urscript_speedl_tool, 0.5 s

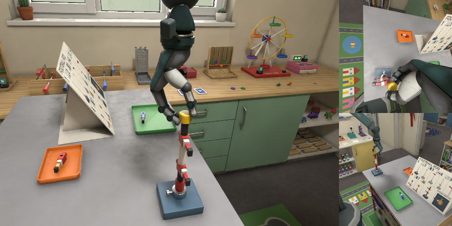R 38 228 421, 51 80 -32, -67 60 43, 24, tips 15 24 124, 24 63 126, 6 63 125. Base. Camera 1282, 2 47 88, 100 -4 0

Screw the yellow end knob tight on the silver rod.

speedl(in_tool([-0.006, -0.001, 0.001, 0.00, 1.22, 1.62]), a=5)
rq_move(231)
set_thumb([0.000, 0.000, 0.000])
set_index([0.000, 0.000, 0.000])
set_middle([0.000, 0.000, 0.000])
set_base([0.000, 0.000, 0.000])
